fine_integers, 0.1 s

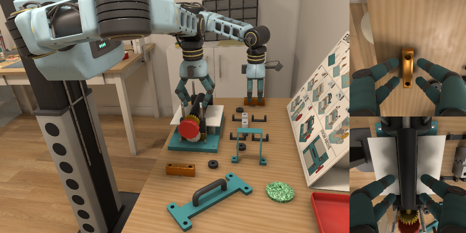R 393 -20 917, 0 0 -100, 100 -2 0, 41, tips 19 -28 131, 19 29 131, -19 29 131, -19 -29 131. L 575 196 836, 0 0 -100, 0 -100 0, 29, tips 18 22 130, 19 -22 131, -19 -22 131, -19 22 131. Base. Camera 546 -757 1257, -26 85 -46, 96 24 -10
39318,-2019,91678,-22430,-21980,14,4092,1867,-2824,13117,1857,2888,13141,-1857,2900,13125,-1857,-2926,13088,57464,19636,83555,31403,-22,25,2858,1841,2234,13045,1857,-2244,13083,-1857,-2221,13062,-1857,2206,13079,0,0,0

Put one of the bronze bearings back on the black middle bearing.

39256,-3986,96792,-23976,-20286,18,3193,1867,-2332,13116,1857,2291,13141,-1857,2403,13124,-1857,-2476,13136,57496,19634,82323,31399,-25,6,2070,1841,1584,13045,1857,-1844,13083,-1857,-1521,13062,-1857,1806,13079,6,9,3
